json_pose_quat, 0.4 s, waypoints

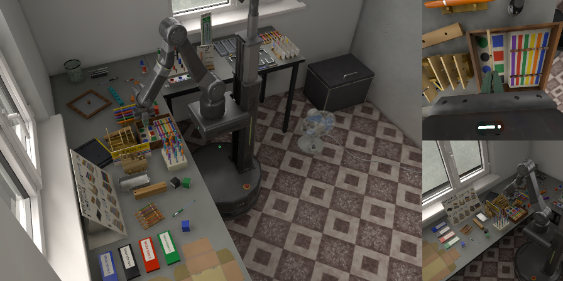R 444 -30 104, 0 0 -100, -100 6 0, 3. Base. Camera 735 1463 1514, -28 -63 -72, -90 43 -2
{"arm": {"position": [0.444, -0.030, 0.104], "rotation": [0.001, 0.684, -0.730, 0.002], "gripper": 0.003}, "base": [0.000, 0.000, 0.000]}

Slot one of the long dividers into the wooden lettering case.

{"arm": {"position": [0.445, -0.030, 0.097], "rotation": [0.002, 0.681, -0.732, 0.002], "gripper": 0.000}}
